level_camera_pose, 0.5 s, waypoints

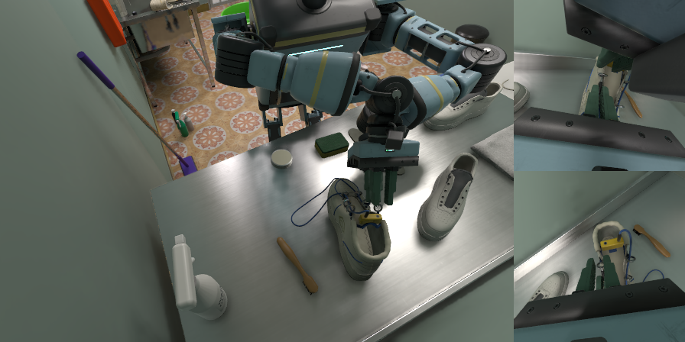R 223 482 270, -1 76 -66, -100 0 1, 16. L 225 527 300, -17 32 -93, -98 -16 12, 5. Base. Camera 1560, -7 80 60, 100 8 0
R556621318499576434400500501016 L556632325483532407402484512005 B500500500

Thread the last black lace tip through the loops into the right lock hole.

R556623316499572431400500501016 L556630323483523404402485514000
